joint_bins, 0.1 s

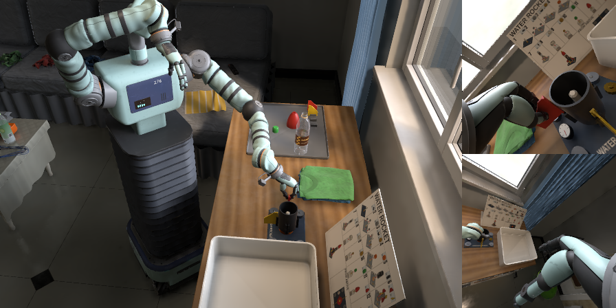R joints 149 48 -90 90 -103 105 -142, 405 -11 643, 0 0 -100, 100 0 0, 81, tips 13 -10 103, 18 89 104, 3 90 105. L joints 51 36 -42 70 46 -98 115, 620 305 129, 7 2 -100, -64 -76 -6, 0, tips 13 -34 104, 17 -45 105, 3 -46 105. Torso joints 292. Base. Camera 1434 -440 1242, -66 40 -63, 53 85 -2

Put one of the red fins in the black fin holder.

128 128 128 128 128 128 128 255 128 128 128 128 128 128 128 128 128 128 128 127 129 126 129 127 0 128 128 128 128 128 128 128 128 128 128 128 128 128
